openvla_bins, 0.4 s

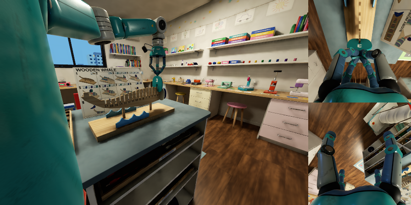R 353 -68 -88, 0 95 30, -62 -23 75, 126, tips 0 -73 123, 72 0 123, 0 72 123, -72 0 123. L 19 -172 578, 0 95 31, -100 -1 5, 5, tips 0 10 122, 11 0 121, 0 -9 122, -9 0 121. Base. Head 52 17. Camera 1088, 0 -95 -30

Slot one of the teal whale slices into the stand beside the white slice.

128 128 128 128 128 128 255 128 128 128 128 128 128 128 128 128 128 128 128 128 134 130 128 128 128 0 128 128 128 128 128 128 127 127 129 129 128 128 128 128 128 128 128
